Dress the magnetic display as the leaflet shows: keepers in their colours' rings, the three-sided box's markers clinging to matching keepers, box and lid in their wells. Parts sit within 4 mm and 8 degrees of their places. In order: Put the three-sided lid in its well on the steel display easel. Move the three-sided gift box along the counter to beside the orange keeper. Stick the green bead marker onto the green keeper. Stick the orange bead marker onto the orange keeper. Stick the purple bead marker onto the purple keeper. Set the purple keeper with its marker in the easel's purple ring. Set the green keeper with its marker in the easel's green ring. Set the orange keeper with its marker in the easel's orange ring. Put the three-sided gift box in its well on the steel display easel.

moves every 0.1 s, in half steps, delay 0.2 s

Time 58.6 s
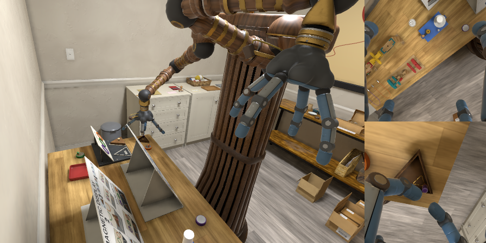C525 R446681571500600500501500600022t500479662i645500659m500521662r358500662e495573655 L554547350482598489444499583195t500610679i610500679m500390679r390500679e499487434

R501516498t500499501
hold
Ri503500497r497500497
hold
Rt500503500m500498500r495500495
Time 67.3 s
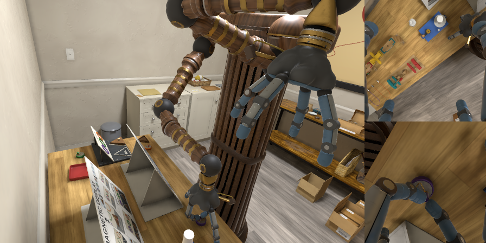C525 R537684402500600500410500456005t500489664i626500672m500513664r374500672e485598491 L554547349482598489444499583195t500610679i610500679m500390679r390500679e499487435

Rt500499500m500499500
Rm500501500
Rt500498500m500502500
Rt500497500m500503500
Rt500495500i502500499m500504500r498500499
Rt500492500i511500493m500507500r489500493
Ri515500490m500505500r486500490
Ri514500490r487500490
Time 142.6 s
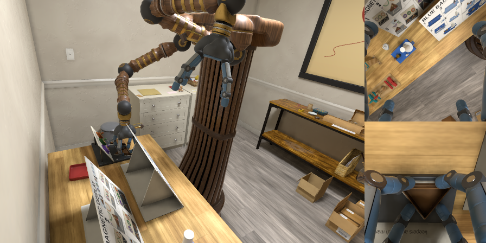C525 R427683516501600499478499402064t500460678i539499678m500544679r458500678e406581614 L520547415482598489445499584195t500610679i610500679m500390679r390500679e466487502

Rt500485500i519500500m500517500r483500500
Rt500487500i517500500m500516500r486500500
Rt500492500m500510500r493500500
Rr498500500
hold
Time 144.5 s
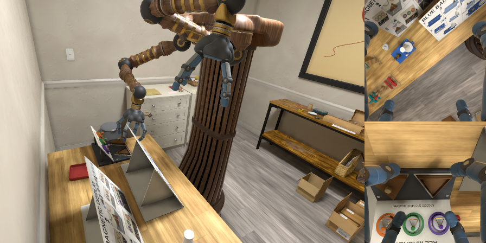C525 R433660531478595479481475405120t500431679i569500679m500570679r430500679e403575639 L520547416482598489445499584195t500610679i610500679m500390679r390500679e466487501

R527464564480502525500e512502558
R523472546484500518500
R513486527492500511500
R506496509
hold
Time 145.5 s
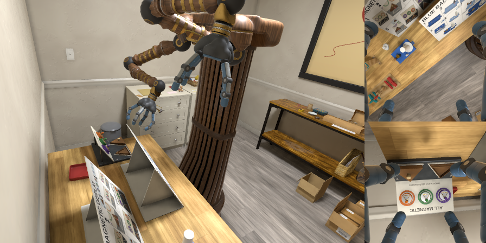C525 R440650548457582462488453412120t500431679i569500679m500570679r430500679e406575654 L520547415482598489445499584195t500610679i610500679m500390679r390500679e466487502

hold
R503500500
hold
hold
hold
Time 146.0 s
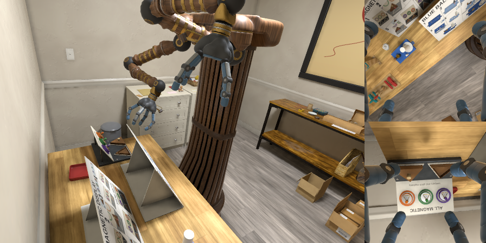C525 R440650548457582462488453412120t500431679i569500679m500570679r430500679e406576654 L520547416482598489445499584195t500610679i610500679m500390679r390500679e466487502

hold
hold
hold
hold
hold
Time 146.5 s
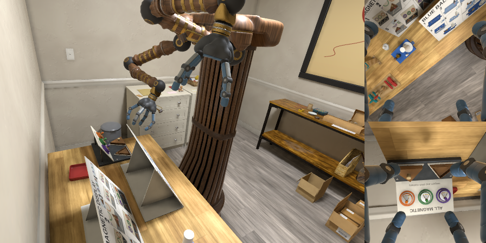C525 R440650548457582462488453412120t500431679i569500679m500570679r430500679e406576654 L520547416482598489445499584195t500610679i610500679m500390679r390500679e466487502

done
